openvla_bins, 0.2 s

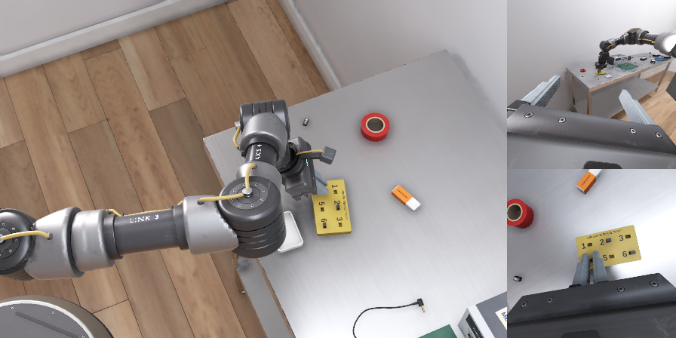R 138 36 1719, 52 39 76, 9 86 -50, 8. L -580 -268 1615, 98 18 -5, -18 94 -28, 110. Camera 1550, -3 -50 -87

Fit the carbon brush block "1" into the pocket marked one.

139 125 126 128 128 128 0 128 128 128 128 128 128 255
